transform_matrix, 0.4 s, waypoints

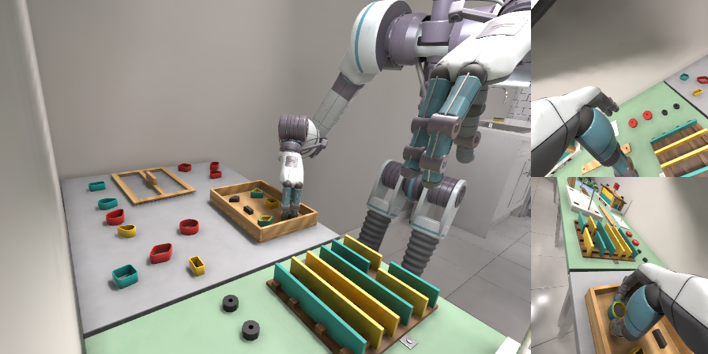R 426 -135 37, 1 0 -100, 74 67 1, 36, tips 22 29 153, 34 85 154, 9 86 155. L 598 280 333, 0 0 -100, -100 0 0, 119, tips 22 14 152, 30 -130 154, 6 -130 154. Base. Camera 991 404 416, -61 -72 -34, -78 63 7
right matrix: -0.670 0.742 0.006 0.426 0.743 0.670 0.001 -0.135 -0.003 0.005 -1.000 0.037; gripper: 0.036; thumb: 0.022 0.029 0.153; index: 0.034 0.085 0.154; middle: 0.009 0.086 0.155
left matrix: 0.000 -1.000 0.000 0.598 -1.000 0.000 0.000 0.280 0.000 0.000 -1.000 0.333; gripper: 0.119; thumb: 0.022 0.014 0.152; index: 0.030 -0.130 0.154; middle: 0.006 -0.130 0.154
base: 0.000 0.000 0.000

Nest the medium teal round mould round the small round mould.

right matrix: -0.670 0.743 0.006 0.426 0.743 0.670 0.002 -0.134 -0.003 0.006 -1.000 0.034; gripper: 0.021; thumb: 0.021 0.031 0.153; index: 0.033 0.084 0.154; middle: 0.009 0.084 0.154
